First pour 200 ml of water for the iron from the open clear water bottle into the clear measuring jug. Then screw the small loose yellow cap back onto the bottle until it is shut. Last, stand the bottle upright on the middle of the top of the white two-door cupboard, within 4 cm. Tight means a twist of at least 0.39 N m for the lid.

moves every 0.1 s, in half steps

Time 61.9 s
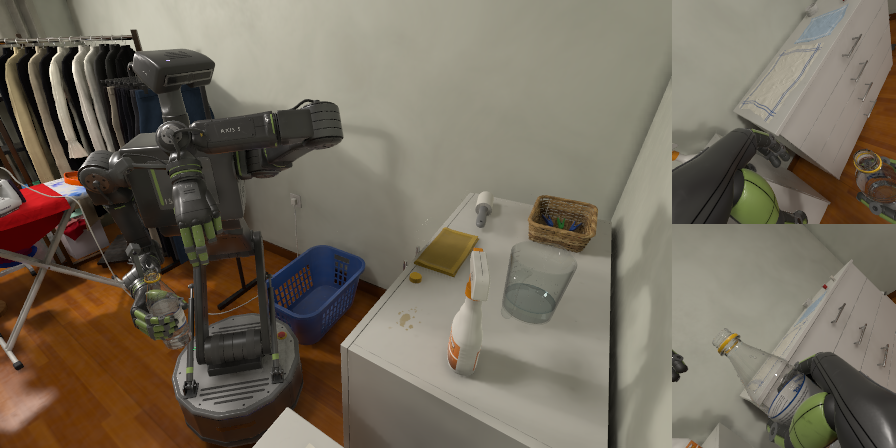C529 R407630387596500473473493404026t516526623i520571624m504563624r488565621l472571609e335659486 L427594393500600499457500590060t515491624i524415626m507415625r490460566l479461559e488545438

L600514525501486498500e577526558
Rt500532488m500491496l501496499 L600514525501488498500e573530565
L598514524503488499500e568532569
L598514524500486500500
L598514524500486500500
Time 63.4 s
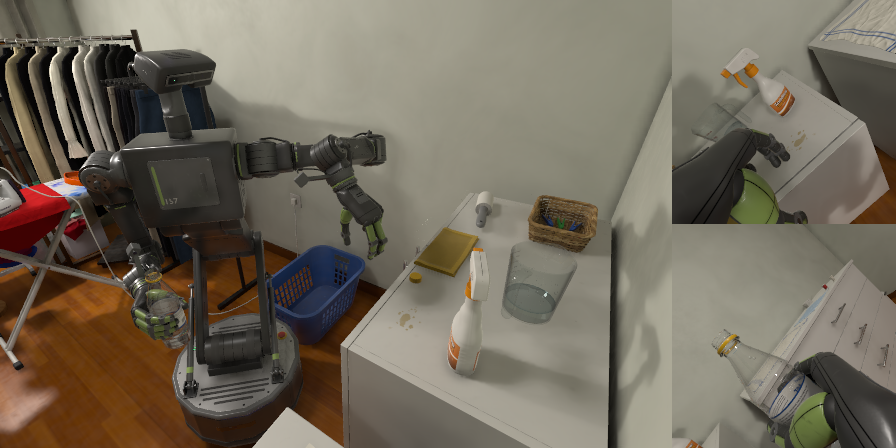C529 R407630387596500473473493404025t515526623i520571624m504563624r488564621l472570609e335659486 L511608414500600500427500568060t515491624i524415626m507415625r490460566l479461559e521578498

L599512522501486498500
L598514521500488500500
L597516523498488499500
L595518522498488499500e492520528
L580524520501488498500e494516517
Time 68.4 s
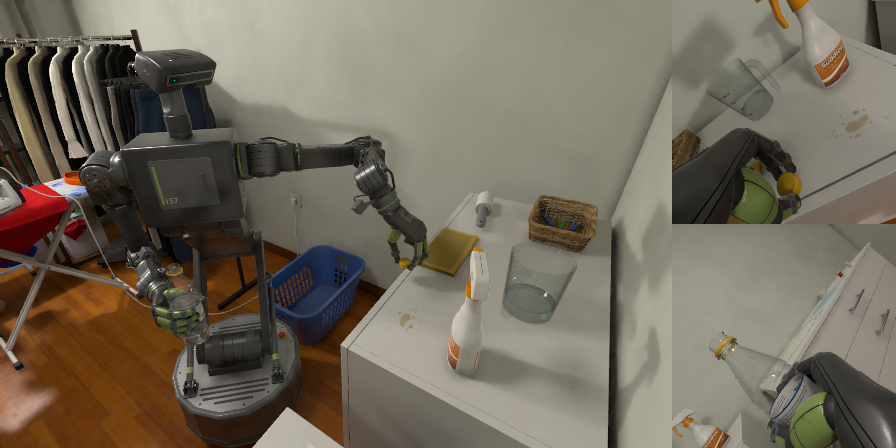C529 R418630390598491482481490402025t515526623i521570624m504562624r488564621l472570609e334659482 L535623420500600500413501549021t515473624i526437626m505436625r490458556l478458551e519584509

Re507500497 L411458477502476501500r500498499
R500498500500498500500 L406464476502472501500
Rt504531489r500496499l500495500 L400464475500472500500
L402466476501474498500e499452412
L403466474501474498500
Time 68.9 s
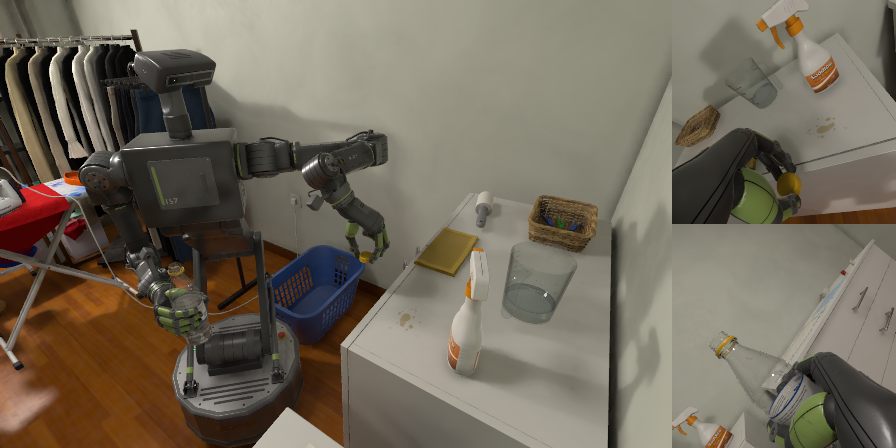C529 R418630390598491483482490402025t516526623i521571624m504562624r488564621l472570609e334660482 L509613414501600500404501526021t515473624i526437626m505436625r490457556l478458551e521575490

Ri499484496r500498500 L403464474500472500500
L400466475501472503500i494523490e468434397
Rt502531489r500499500l501495499 L402466476502472501500e456418404
Rr500501500 L403462474500472500500e442408412
L403464474500474500500e429404422
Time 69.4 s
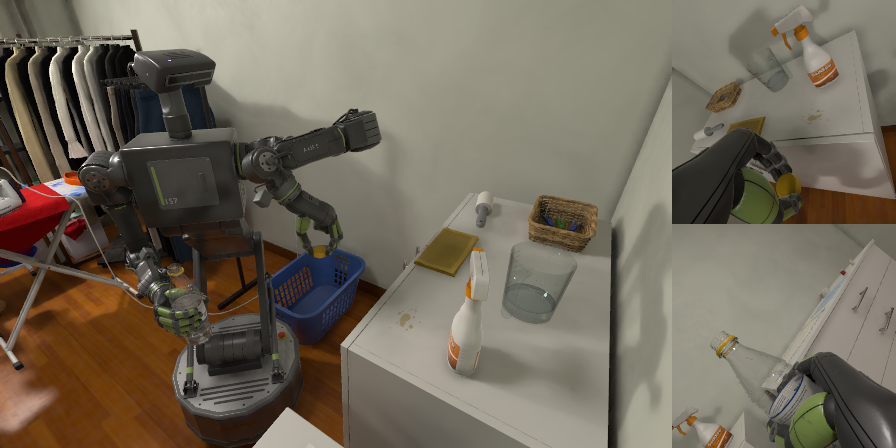C529 R418630390598491483482490402025t516526623i521570624m504562624r487565621l472569609e334659482 L483604406501600500400501501022t517473624i519436625m504437625r490457556l478458551e511555463

Rr500499499 L403464477499474502500e417406433
L403464477499472502500t501458480m501518491e406408443
R499498502 L403464477500472500500e394412450
L403464477500474500500e386420459
L401464478499474502500e388436465
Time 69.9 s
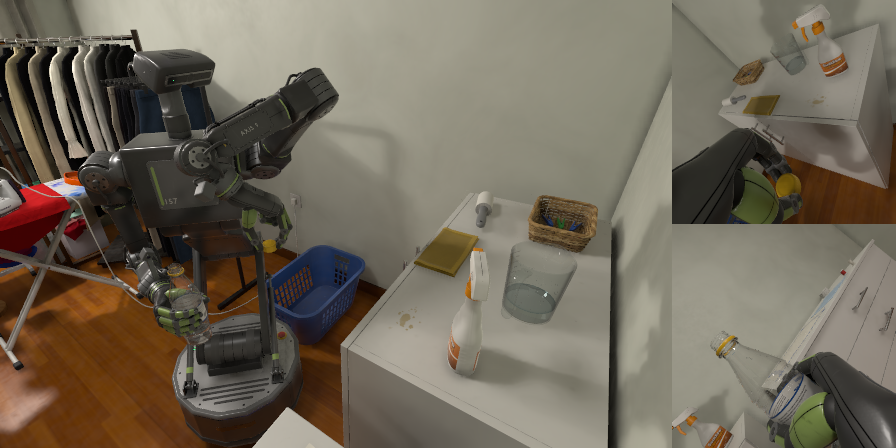C529 R418630390598491483482490402025t516526623i521570624m504562624r487564621l472569609e334660482 L456595400501600500403501475022t517473624i519436625m503437625r490457556l478458551e484530447

L402466479499474502500t500459480e390454468
L403466477500474500500e392470472
L405468478500474500500e402488469
L408474477499474502500e414502467
L414486479499476502500
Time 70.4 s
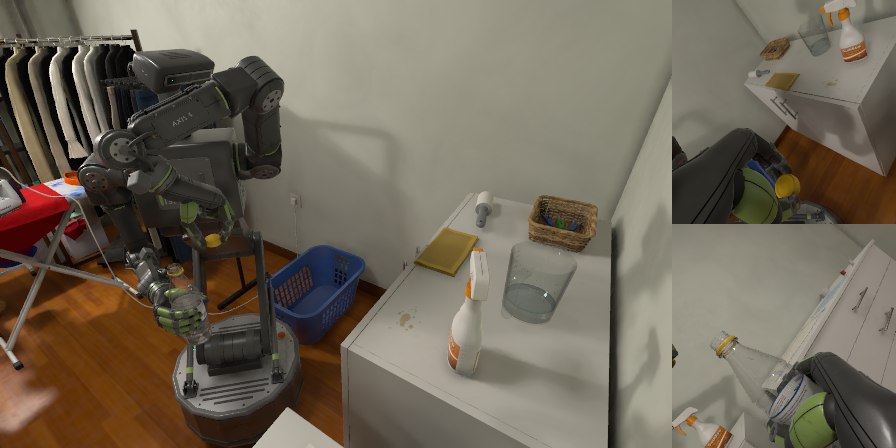C529 R418630390598491483482490402025t516526623i521570624m504562624r487564621l472569609e334660482 L431588393500600500412500452022t514473624i519436625m503436625r490457556l478458551e456523438

L420502480500478500500
L427512485500480500500t502459481m502520491e449536461
L436518486499482502500
L451518488499486502500e453524480
L465512495499490502500e458508495
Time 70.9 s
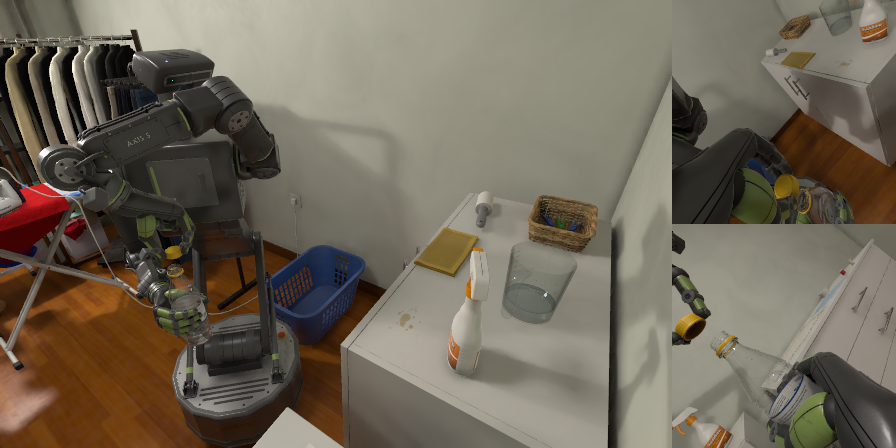C529 R418630390598491483482490402025t516526623i521570624m504562624r487564621l472569609e334660482 L413592389500600501422500438022t510473624i519436625m503435626r490457556l478458551e440531430

L479504499e472502499
L493498500
Lm502522489
hold
Rt501531490m500494498r500498500
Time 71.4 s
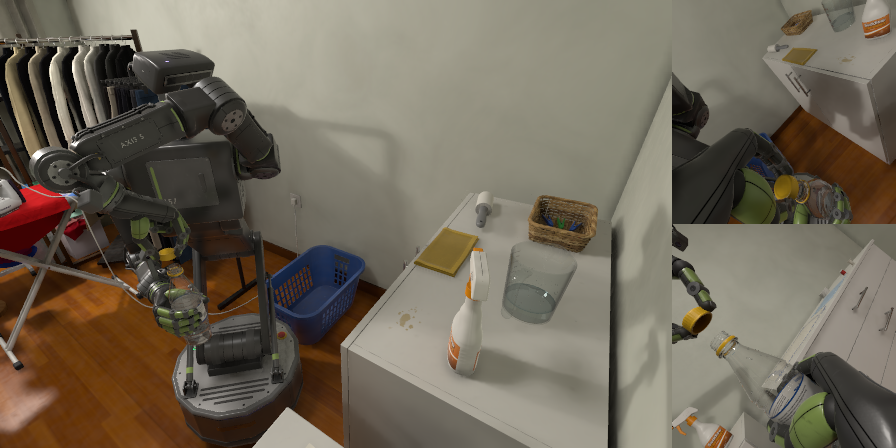C529 R418630390598491483482490402025t516526623i521570624m504562624r487564621l472569609e334660482 L412592389500600500423500437022t506473623i519438625m507435626r490457556l478458551e437531430

Lt510459482i501522492
hold
R502496504r500501500 L501500506t515459482i500518493
L503500507t516459482i497516493m497523488
L502498504
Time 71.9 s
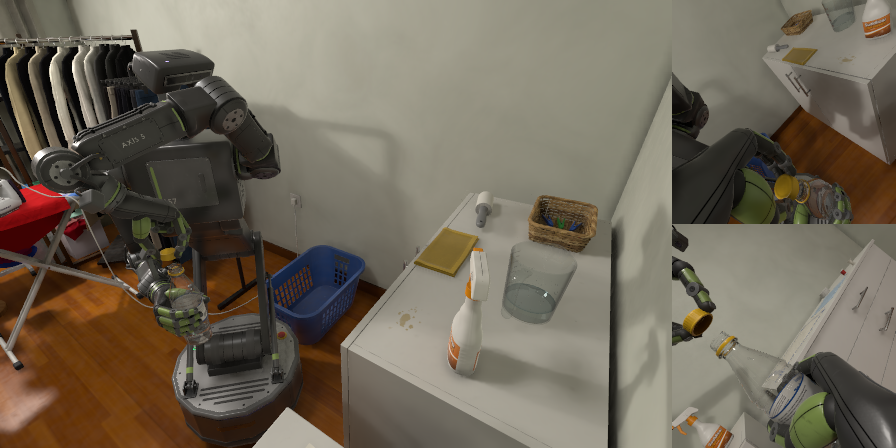C529 R418630390598491483482490402025t515527623i521571624m504562624r487565621l472570608e335660482 L412592389500600500423500437021t507473623i524440625m505435626r490457556l478458551e437531430

R501498503t502530489r501497499 Lt516458481
hold
Lt509458480i498520491m503519490
L502506504
L503516507t502459480i497522491m502518491e496496502
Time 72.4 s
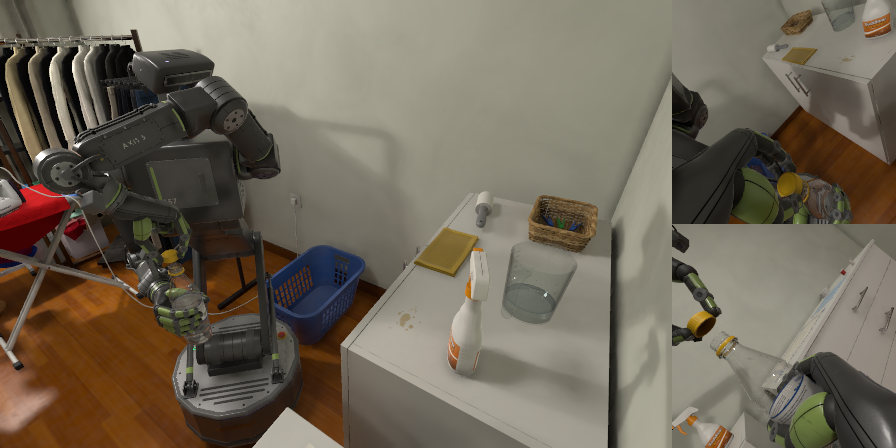C529 R418630391598491483482490402025t515527623i521571624m504562624r488564621l472570608e335660482 L412593389500600500423500437021t517473624i526437625m507436625r490457556l478458551e438531430

L504524505e492496502
L502528504m498521490e491500499
L501526503
L499518502t508460481i494520492m498523489
L501510503
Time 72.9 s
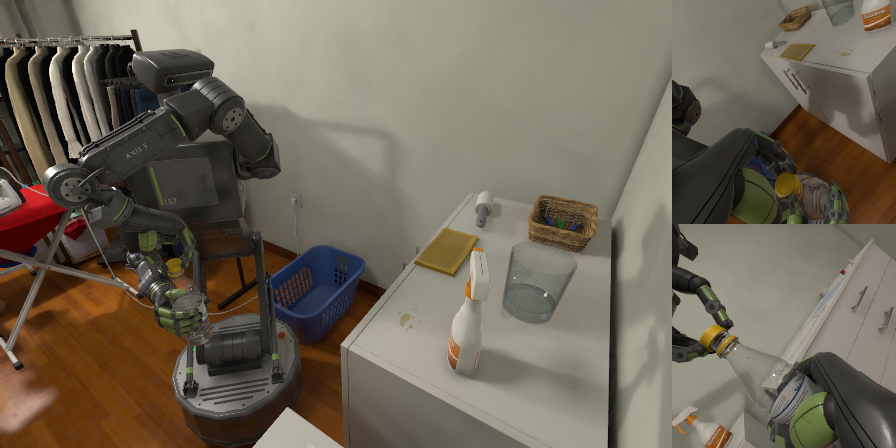C529 R418630391598491483482491402024t515527623i520570624m504562624r488564621l472570609e335659482 L412600390499600500423500437020t513472624i527438625m505435625r490457556l478458551e437531430

hold
hold
hold
Lt508460481i494521491
hold
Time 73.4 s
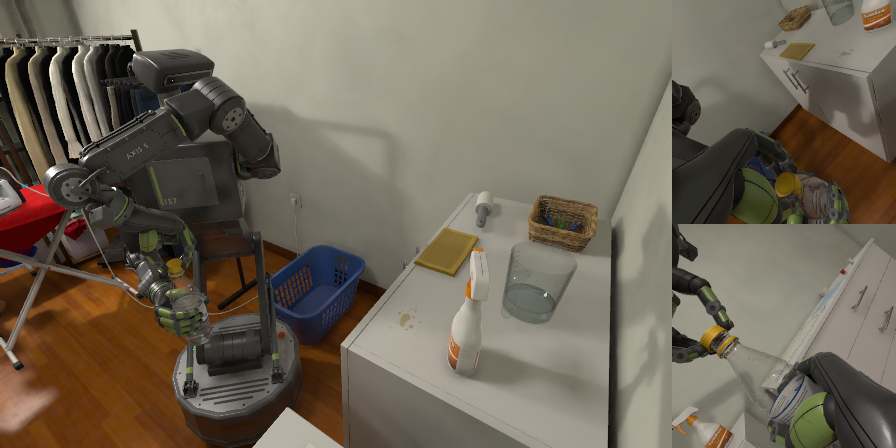C529 R418630391598491483482491402024t515527623i520570624m504562624r488564621l472570609e334659482 L412599390499600500422499437020t515472624i527438625m505435625r490457556l478458551e437531430

L499502502
L496502500
L498502499
L504502498
L507502500t507460481i493522491
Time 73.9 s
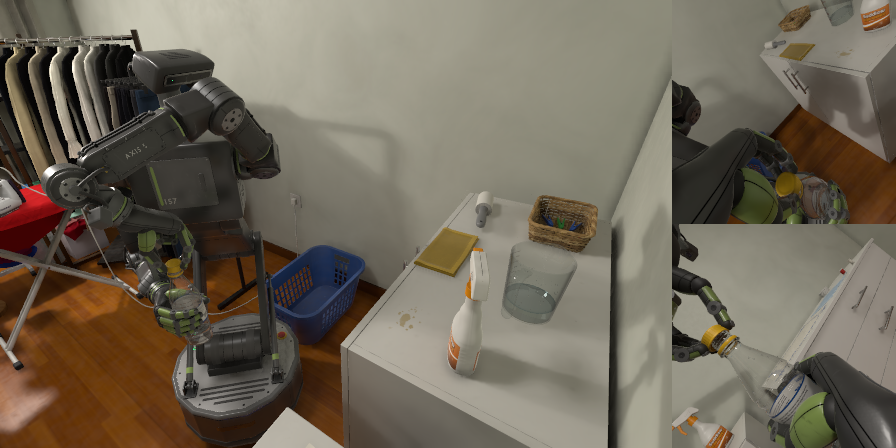C529 R418630391598490483482491402024t515527623i520571624m504562624r488564621l471569608e335659482 L412599389499600500422499437020t515472624i528439625m505435625r490457556l478458551e436531429

L507504504
L505502508
L500502507
L497504505
L493504503t508459480i491521490
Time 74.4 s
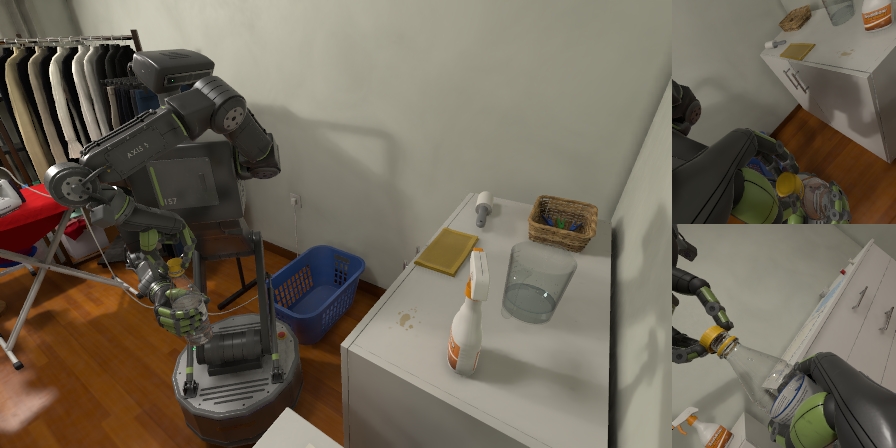C529 R418630391598491483482490402024t514527623i520570624m504562624r488564621l471569608e335659482 L412599390499600500423499437019t516472624i530441625m505436625r490457556l478458551e437531430

L497504501
L503506499
Li488520490m500522489
L503504499
hold
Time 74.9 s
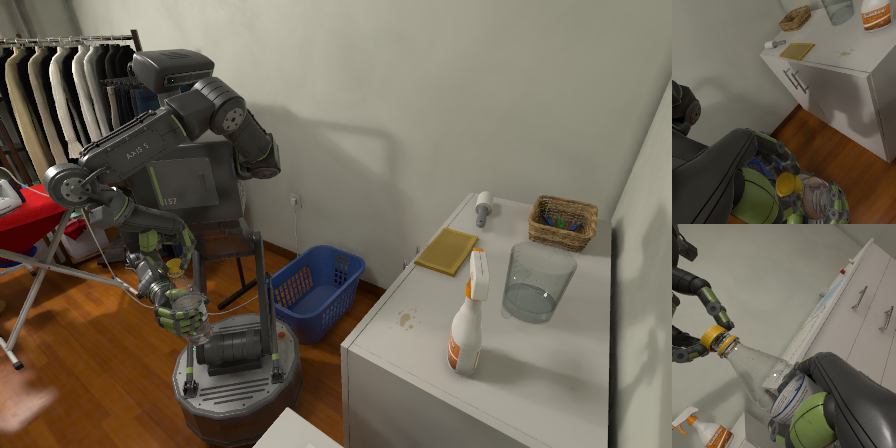C529 R418630391598491483482491402024t515527623i520571624m504562624r488564621l471569608e335659482 L412599390499600500422499437018t516472624i531442624m505436625r490457556l478458551e437531430

hold
L496504502i489522489
L493502500
L498502496
Rt503529490r499498499l503495499 L505502496i494523489
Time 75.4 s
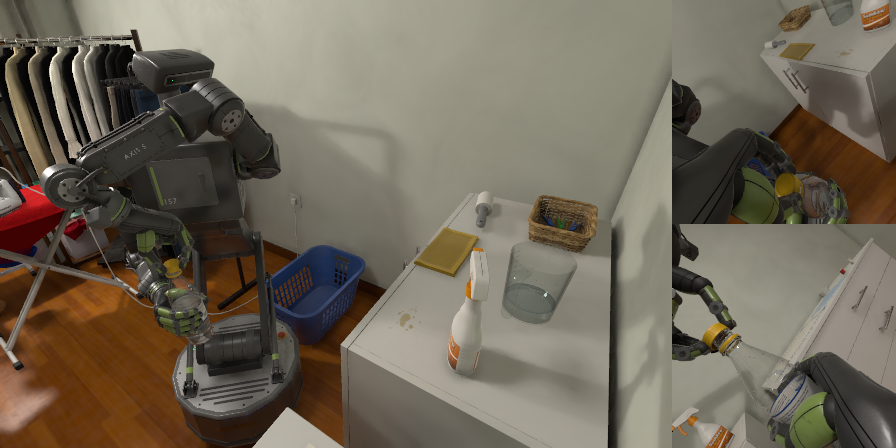C529 R418630391598490483482491402024t515528623i520571624m504562624r488564621l471569608e335659482 L412599389499600500422499437020t518472624i525439625m504436624r490457556l478458551e436532429

L512502500
L512502507
L505502510
L498502511e491494506
L491502506t504459481i492524489e483496504
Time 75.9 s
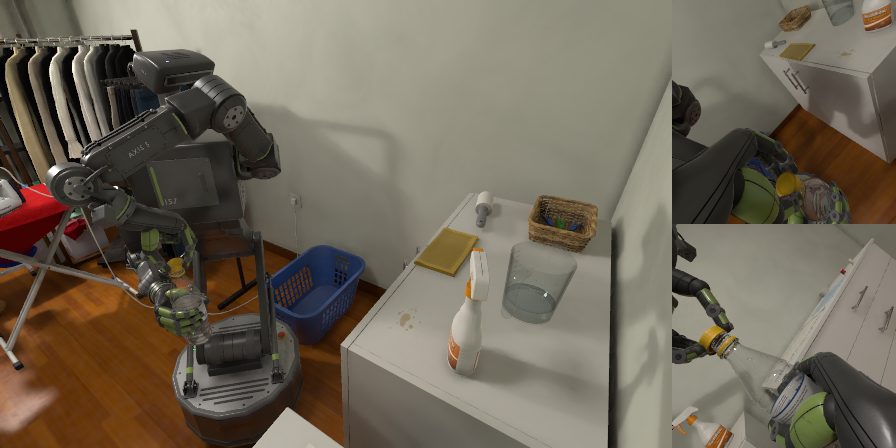C529 R418630391598491483482491402023t514528623i520571624m504562624r487563620l472569608e335660482 L413599390499600500422499437019t519472624i527440625m504437624r490457556l478458551e437530430

L489504503
Rl502496500 L496504500
L504506498
L506504499t502460481
hold
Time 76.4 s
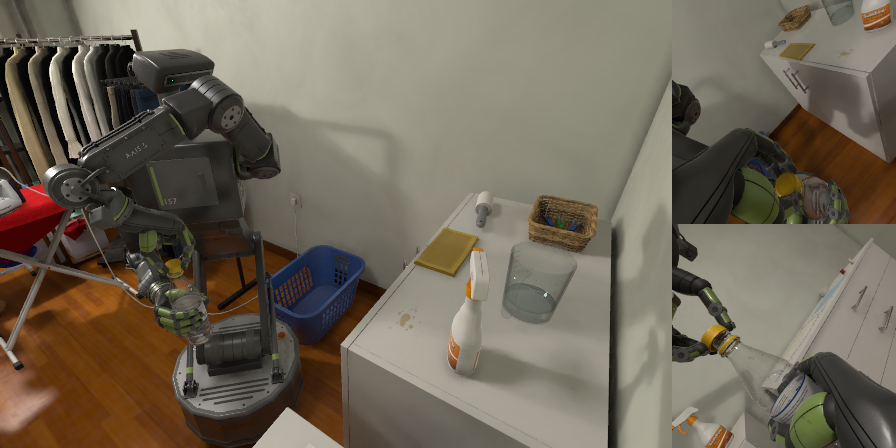C529 R418630391598491483482491402023t515528623i520571624m504562624r487563620l472569609e335659482 L412600390499600500423499437020t519472624i526439626m504436624r490457556l478458551e436531430

hold
hold
L501498503
L501492503
L499488502t501460481e503506495
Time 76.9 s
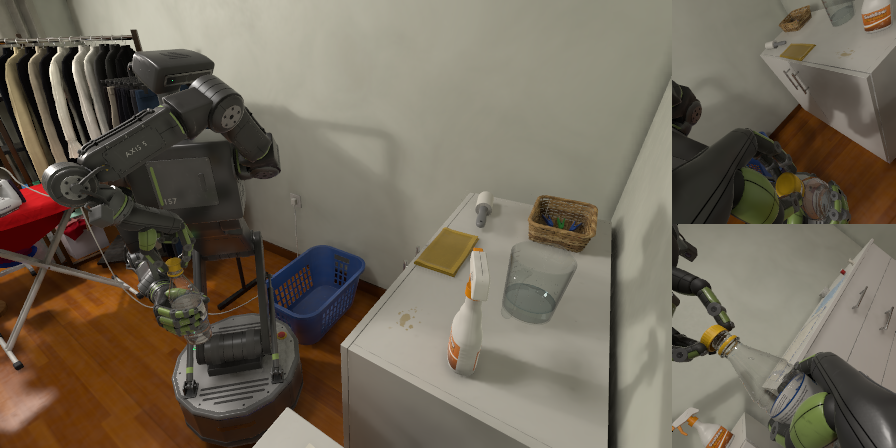C529 R418629391598490483482490402023t515528623i520571624m504562624r487563620l473569609e335659482 L412598390499600500422500437020t519472624i526439626m504436624r490457556l478458551e436530430

L497488501
Ri500485497r501498499l500497500
hold
hold
Rr500496499l500496499 L499496502499500494500
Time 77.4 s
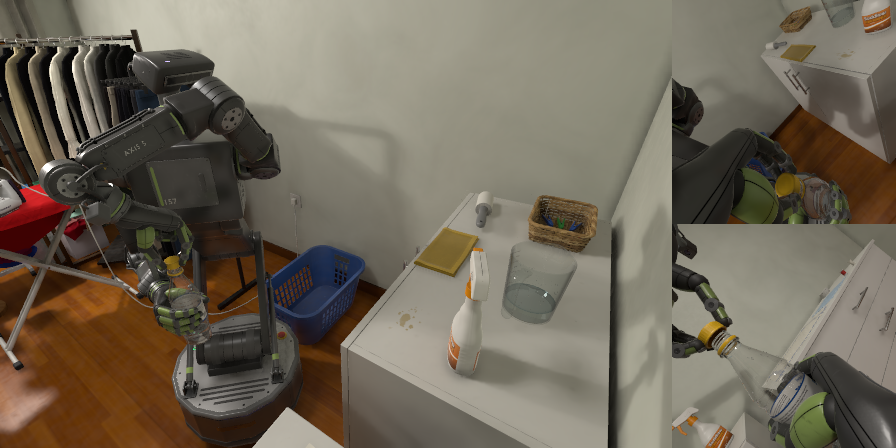C529 R418630391598491483482490402023t515528623i520571624m504562624r488563620l472569609e335660482 L412598389500600500423500437020t516472624i526439626m504436625r490457556l478458551e436531430

L496496502497498489500e475498503
L495496504499498487500
Rr500499500l501495500 L496498502499500487500e473500505
L499500502
L501502503
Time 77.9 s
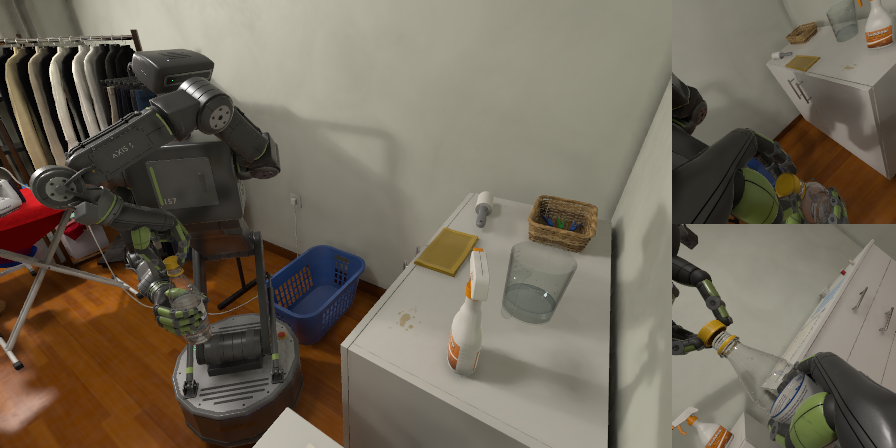C529 R418630391598491483482490402023t515528623i520571624m504562624r487563620l472569609e335659482 L411598390509600499423506436020t516472624i526439626m504436625r490457556l478458551e430531431

L501504503
L501506503
L501506503e494500501
L501504503t502460481i494524488e493498503
L501504503
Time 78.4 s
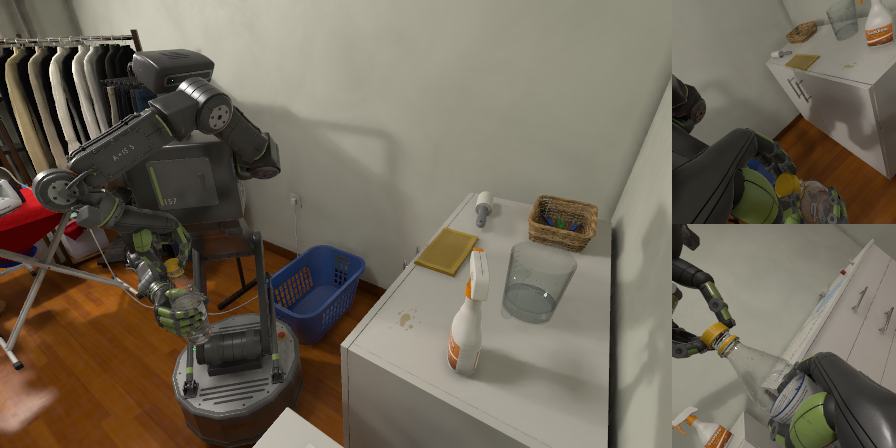C529 R418630391598491483482490402023t515528623i520571624m504562624r487563620l472569609e335660482 L411599390509600499423506436020t515472624i525440625m504435625r490457556l478458551e429531431

L501506503
hold
Lt508460481i495521490m501524488
hold
Li497519492
